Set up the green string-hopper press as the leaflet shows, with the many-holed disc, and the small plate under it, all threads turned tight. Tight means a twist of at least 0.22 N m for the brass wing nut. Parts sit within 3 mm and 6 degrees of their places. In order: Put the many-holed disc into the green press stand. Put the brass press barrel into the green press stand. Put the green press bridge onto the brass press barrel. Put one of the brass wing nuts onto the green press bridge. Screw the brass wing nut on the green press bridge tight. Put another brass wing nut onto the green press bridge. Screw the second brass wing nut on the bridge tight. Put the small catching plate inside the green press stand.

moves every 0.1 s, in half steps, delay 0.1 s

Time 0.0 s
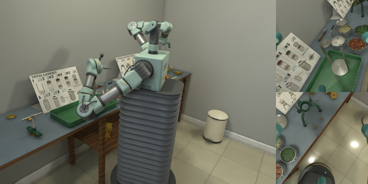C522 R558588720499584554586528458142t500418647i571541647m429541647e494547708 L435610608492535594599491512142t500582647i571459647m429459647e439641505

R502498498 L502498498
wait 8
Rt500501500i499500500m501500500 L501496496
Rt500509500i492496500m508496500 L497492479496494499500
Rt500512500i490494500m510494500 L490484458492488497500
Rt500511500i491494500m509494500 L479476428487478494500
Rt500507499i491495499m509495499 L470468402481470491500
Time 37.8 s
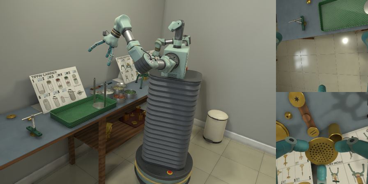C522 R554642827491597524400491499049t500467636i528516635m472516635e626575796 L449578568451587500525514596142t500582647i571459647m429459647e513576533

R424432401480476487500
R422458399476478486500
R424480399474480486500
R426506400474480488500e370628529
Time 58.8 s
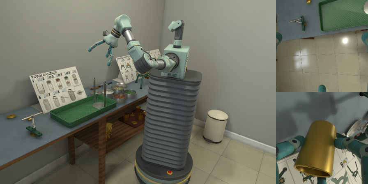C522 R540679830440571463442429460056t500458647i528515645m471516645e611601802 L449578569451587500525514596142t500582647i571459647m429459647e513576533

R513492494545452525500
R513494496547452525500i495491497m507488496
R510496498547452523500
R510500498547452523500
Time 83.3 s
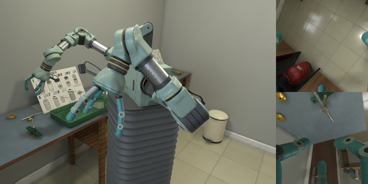C522 R354628536453587484495479402050t500467646i528517646m471516647e409556607 L473578377462587469458514590142t500582647i571459647m429459647e545576391

R497484556493510491500e516498539
R500480567492510489500e523496548
R503478575490512486500e528496555
R506478582486512486500e531502563
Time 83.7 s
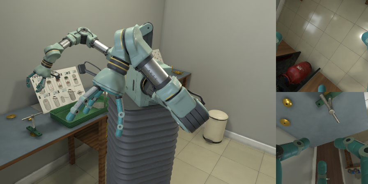C522 R353626544456588483489476404050t500467646i528517646m471516647e412555613 L473578377462587469458514590142t500582647i571459647m429459647e545576391

R509478586482512483500e536506570
R513478587478512483500e541512577
R519478588474512482500e546518582
R523478587470512481500e551526587
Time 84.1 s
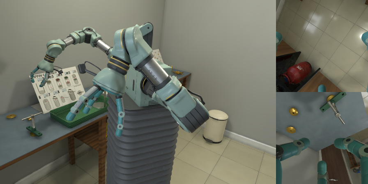C522 R355623559463590476479467408050t500467646i528517646m471516647e419556628 L473578377462587469458514590142t500582647i571459647m429459647e545576391

R530478583465510480500e553536587
R533478578459510479500e557544588
R538478571450508480500e561556588
R539478561444506481500e562568584
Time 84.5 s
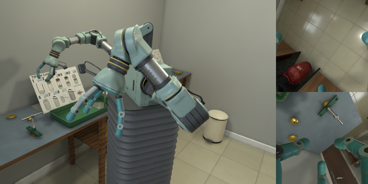C522 R359620569470588462471454416050t500467646i528517646m471516647e426561639 L473578377462587469458514590142t500582647i571459647m429459647e545576391

R540478553438502484500e563582580
R542476545433500486500e563592574
R541476537431500489500e561606566
R538480528431500491500e555616553
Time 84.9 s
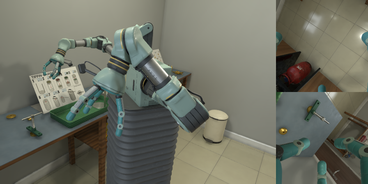C522 R365616577476573436465432436050t500467646i528517646m471516647e437572652 L473578377462587469458514590142t500582647i571459647m429459647e545576391

R533490519434498494500
R529502510444496495500e533614523 L502498500e498500500
R522516499458496496500e519602509 Le496500499
R520530489473494494500e508588499
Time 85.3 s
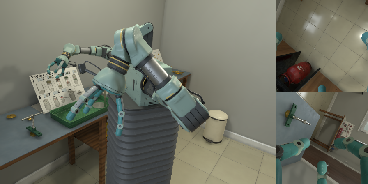C522 R370614580479548415462416461050t500467646i528517646m471516647e445591660 L473578377463587469458514590142t500582647i571459647m429459647e545576391

R517542478487494492500e494576489
R517552470497492491500e486564484
R514556464505490493500e473556476
R511556457509490493500e466550471
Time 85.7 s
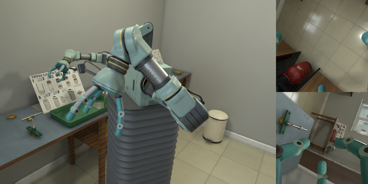C522 R372621576483542411460414467050t500467646i528517646m471516647e445604659 L473578377463587469458514590142t500582647i571459647m429459647e545576391

R508554449513488494500
R507550442515488494500
R508546436519486497500
R506540432520484499500e444526453
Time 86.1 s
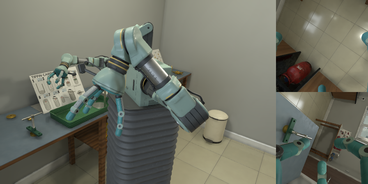C522 R373630569491548413459418459050t500467646i528517646m471516647e440611655 L473578377463587469458514590142t500582647i571459647m429459647e545576391

R505534428522484501500e441520448
R501528425522484503500e437510446
R499520425523484506500e434502441
R499516425525484508500e436496442
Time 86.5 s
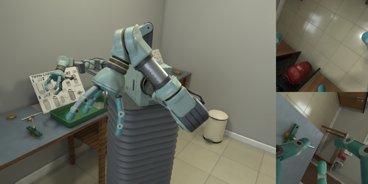C522 R374636558498558418464423447050t500467646i528517646m471516647e432615648 L473578377463587469458514590142t500582647i571459647m429459647e545576391

R497508429527486510500e434486439
R494502430528486512500e435476437
R492496436530488515500e439472438
R489490442532490517500e441462438
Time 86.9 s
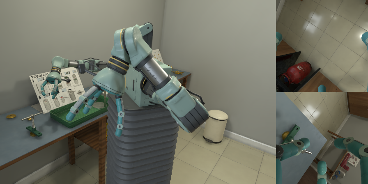C522 R373638546501569427472430434050t500467646i528517646m471516647e422614639 L473578377463587469458514590142t500582647i571459647m429459647e545576391

R488486448531492519500e445458439
R485482455533492521500e448448441
R482476461531494523500e454444444
R479472466531496525500e459438449
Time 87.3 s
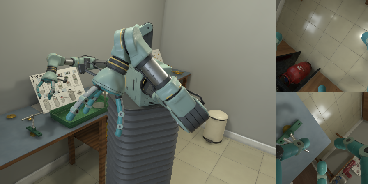C522 R370637538497580440482441421050t500467646i528517646m471516647e414608630 L473578377463587469458514590142t500582647i571459647m429459647e545576391

R476468472530498527500e463436450
R475464478530500527500e469432455
R474460484528500527500e471432453
R473456490528502527500e478434458
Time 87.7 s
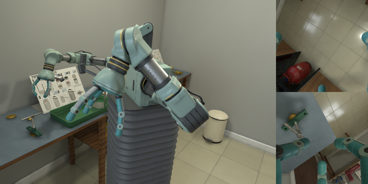C522 R366633534486588454491452413050t500467646i528517646m471516647e408598623 L473578377463587469458514590142t500582647i571459647m429459647e545576391

R473456494526502526500e483436463
R474454498524504526500e485440463
R474454500522504526500e489440466
R475454502520506525500e492444471
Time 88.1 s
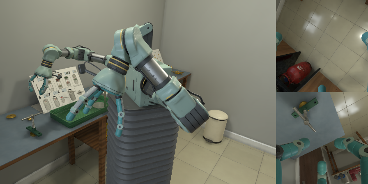C522 R361627533473590467495464407050t500467646i528517646m471516647e405588617 L473578377463587469458514590142t500582647i571459647m429459647e545576391

R477456503519506523500e496448475
R479458505515506521500e498448475
R481460507513506518500
R483462507511504518500
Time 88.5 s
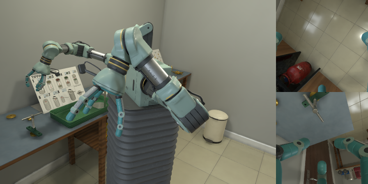C522 R357620534462589476496473404050t500467646i528517646m471516647e404579613 L473578377463587469458514590142t500582647i571459647m429459647e545576391

R487466508510504516500
R489470508508504513500
R493478507507504509500e502476490
R495482505505502507500
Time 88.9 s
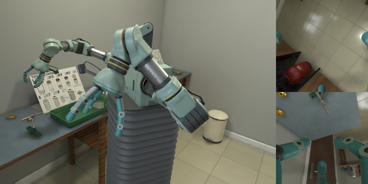C522 R354615535454587482496478403050t500467646i528517646m471516647e405574612 L473578377463587469458514590142t500582647i571459647m429459647e545576391

R497488504503502505500
hold
hold
hold
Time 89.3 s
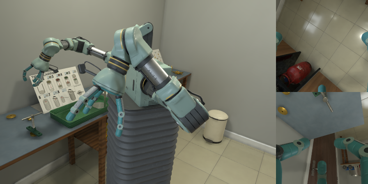C522 R354614535452586484496480402050t500467646i528517646m471516647e405571611 L473578377462587469458514590142t500582647i571459647m429459647e545576391

hold
hold
R501498504
R501498506
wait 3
R502516502
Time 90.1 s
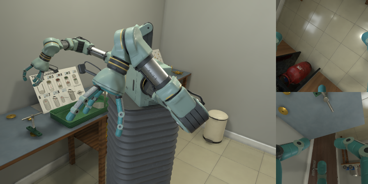C522 R353614536451586484496480402050t500467646i528517646m471516647e405571611 L473578377462587469458514590142t500582647i571459647m429459647e545576391

R502536502
R502570502
R502596502
R502616502
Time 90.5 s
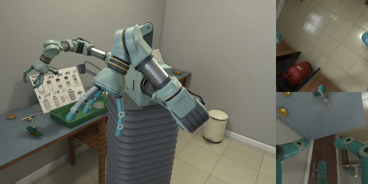C522 R353618536451586484495480402050t500467646i528517646m471516647e405574611 L473578377462587469458514590142t500582647i571459647m429459647e545576391

R502626502
R502628502
R504624503e494568499
R504604503e495556493
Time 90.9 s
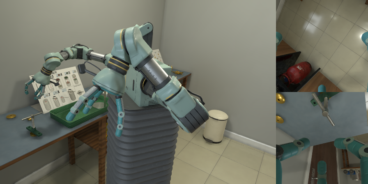C522 R353637536452586485495480402050t500467646i528517646m471516647e403584612 L473578377463587469458514590142t500582647i571459647m429459647e545576391

R504578503e497540495
R504546503
R502522502
hold
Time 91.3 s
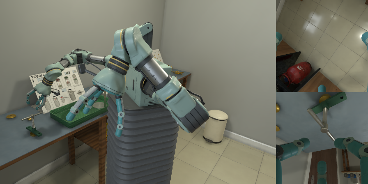C522 R353652536452586485495480402050t500467646i528517646m471516647e403592612 L473578377463587469458514590142t500582647i571459647m429459647e545576391

hold
hold
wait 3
R494500499503500492500
R487502494507500481500
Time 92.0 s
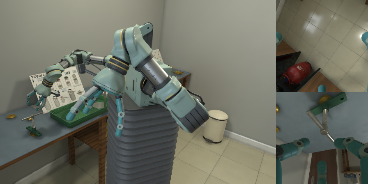C522 R353653536452586484495480402050t500467646i528517646m471516647e403592612 L473578377462587469458514590142t500582647i571459647m429459647e545576391

R477512490511500467500
R474524488515500454500
R474536488516500446500
R479542491519500444500
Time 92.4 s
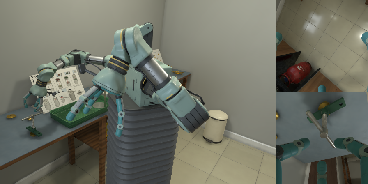C522 R350655534467594490492487401050t500467646i528517646m471516647e401591605 L473578377462587469458514590142t500582647i571459647m429459647e545576391

R485546494516500448500
R491550495513500453500
R496552497509500469500
R500552500505500483500
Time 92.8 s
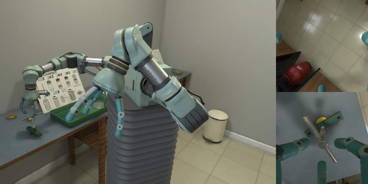C522 R348663533495600499490498400050t500467646i528517646m471516647e397593589 L473578377463587469458514590142t500582647i571459647m429459647e545576391

R502550502
R501544504
R502532502
hold
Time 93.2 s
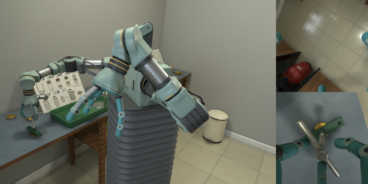C522 R348671533500600500490500400050t500467646i528517646m471516647e397597583 L473578377462587469458514590142t500582647i571459647m429459647e545576391

R502506502
hold
hold
hold
Rt500505500i496497500m504498500
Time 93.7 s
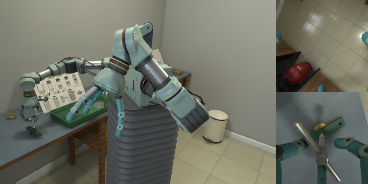C522 R348673533500600500490500400050t500467646i528517646m471516647e397599582 L473578377462587469458514590142t500582647i571459647m429459647e545576391

R501496504
Rt500505500m504498500
Rt500505500i496498500m504498500
Rt500505500i496498500m504498500
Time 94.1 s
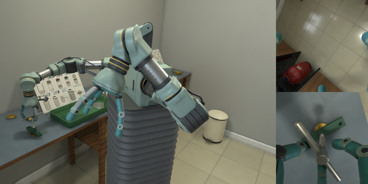C522 R348673533500600500490500400040t500473646i524514646m475514647e397599582 L473578377462587469458514590142t500582647i571459647m429459647e545576391

Rt500505500i496498500m504497500
Rt500505500i496498500m504497500
Rt500505500i496498500m504497500
Rt500505500i496498500m505498500
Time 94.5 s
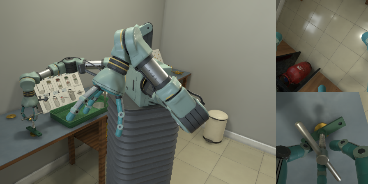C522 R348673533500600500490500400028t500479646i520512646m480511647e397599582 L473578377462587469458514590142t500582647i571459647m429459647e545576391

Rt500505500i496498500m505498500
Rt500505500i496497500m505498500
Rt500505500i496497500m505497500
Rt500505500i496497500m505497500
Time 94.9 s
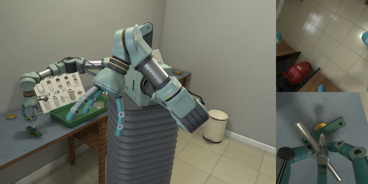C522 R348673533500600500490500400017t500485647i515509646m486509647e397599582 L473578377462587469458514590142t500582647i571459647m429459647e545576391

Rt500501500i496498500m505497500
Rt500499500i499500500m505497500
Rt500504498i497498498m503498498
Rt500510496i491495495m509495494
Rt500512494i488493493m511494492
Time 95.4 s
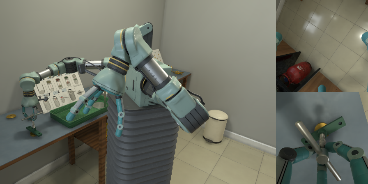C522 R348673533500600500490500400011t500487647i513507647m489506647e397599582 L473578377462587469458514590142t500582647i571459647m429459647e545576391

Rt500510495
hold
Ri488492494m511494494
Rt500510495i488492493
Rm512493493
Ri487492493
hold
Rt500511495i487491492m513493492
hold
Ri486491492
Rt500511494i486491491m514492492
Ri485490491
hold
Rt500512494m515492491
R504488503
R504474503t500513493i484490490
R503454507500502500500
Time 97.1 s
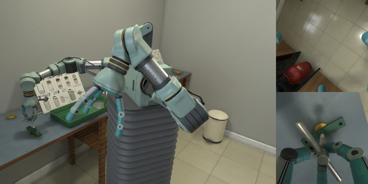C522 R348673533500600500490500400009t500489646i512507646m490506646e397599583 L473578377463587469458514590142t500582647i571459647m429459647e545576391

R504428515500508500500
R508408528500514500500
R512388542500522500500
R516380555500526500500
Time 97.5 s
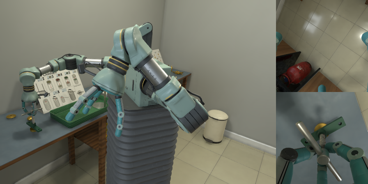C522 R349663535500600500486500401009t500489646i512507646m490506646e397594585 L473578377463587469458514590142t500582647i571459647m429459647e545576391

R517376561500528500500
R518380566500528500500
R518384569500530500500
R519386572500530500500
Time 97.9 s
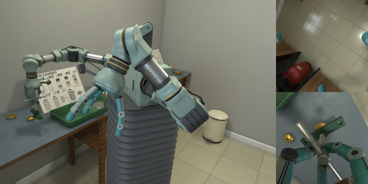C522 R351643545499600500470500405008t500489646i512507646m490506646e399581598 L473578377463587469458514590142t500582647i571459647m429459647e545576391

R521388574500530500500
R521390576500528498500
R522392580500530498500
R522392582500528500500
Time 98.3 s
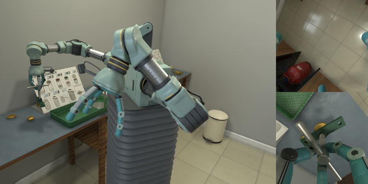C522 R353629555500600500457500410008t500489646i512507646m490506646e402575605 L473578377463587469458514590142t500582647i571459647m429459647e545576391

R521394584500530500500
R523396585500530500500
R523398587500530500500
R522404582500528500500
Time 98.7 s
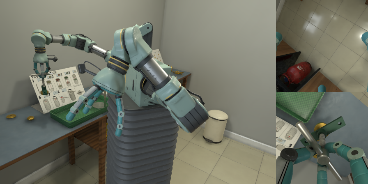C522 R356614568499600500443500418008t500489646i512507646m490506646e408567615 L473578377463587469458514590142t500582647i571459647m429459647e545576391

R521412576500524500500
R518428566502520498500i484489490
R515444549502516498500
R511462534
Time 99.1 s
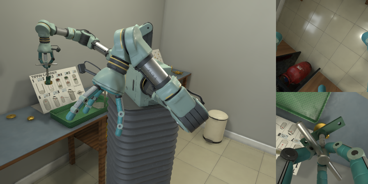C522 R359602580500600500433500426008t500489646i512507646m490506646e413561621 L473578377463587469458514590142t500582647i571459647m429459647e545576391

R507476519500506500500
hold
Rt501512494m516493491
hold
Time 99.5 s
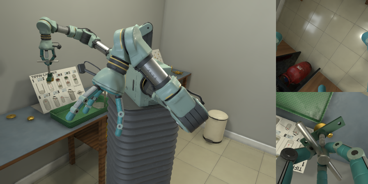C522 R360599583500600500430500428008t500489646i512507646m490506646e415558623 L473578377463587469458514590142t500582647i571459647m429459647e545576391

hold
hold
R504492499
hold
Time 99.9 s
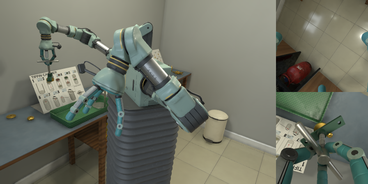C522 R360599583500600500430500428008t500489646i513507646m491506646e415558623 L473578377463587469458514590142t500582647i571459647m429459647e545576391

R505494497
R504494499
hold
hold
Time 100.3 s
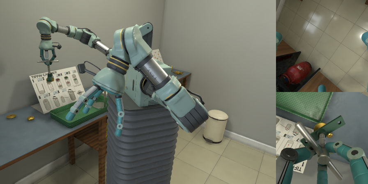C522 R360599583500600500430500428008t500489646i513507646m491506646e415558623 L473578377463587469458514590142t500582647i571459647m429459647e545576391

hold
B499496495
B497490487
B494483476
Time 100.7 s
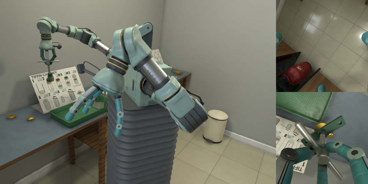C522 R360598584500600500430500429009t500489646i513507646m491506646e415559624 L471579378462587469458514590142t500582647i571459647m429459647e544576391

B491476466
B488468456
B485462447
Rt501512494i483489489m515492490 B483456439
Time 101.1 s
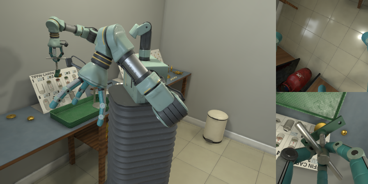C522 R367599617500600500422500438008t500489646i513507646m491506646e427559650 L452578399459587474470514594142t500582647i571459647m429459647e526576403

B480451432
B478447426
B476444421
B476441417
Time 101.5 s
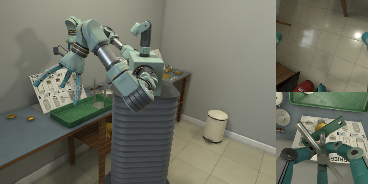C522 R384599661500600500412500452008t500489647i513507646m491506646e445559679 L430579431455587481486514598142t500582647i571459647m429459647e507576420

B474439414
B474438412
B473438412
B474439413
